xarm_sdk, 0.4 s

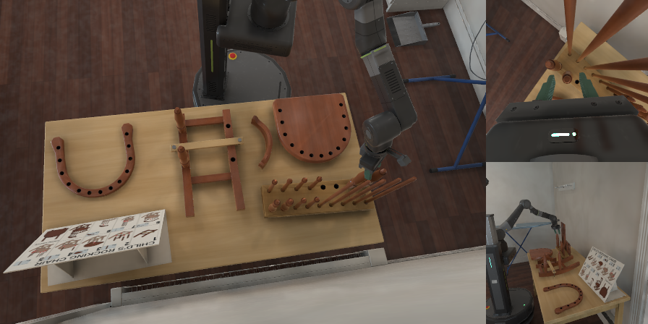R 460 -608 251, 32 -20 -93, -54 -84 0, 48. Base. Camera 6 -995 1303, 3 32 -95, 99 13 7
arm.set_servo_cartesian([460.2, -608.4, 250.6, 180.0, -22.0, -32.5])
arm.set_gripper_position(370)
base.move(0.0, 0.0, 0.0)

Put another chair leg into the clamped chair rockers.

arm.set_servo_cartesian([461.1, -607.1, 226.6, 180.0, -22.0, -32.5])
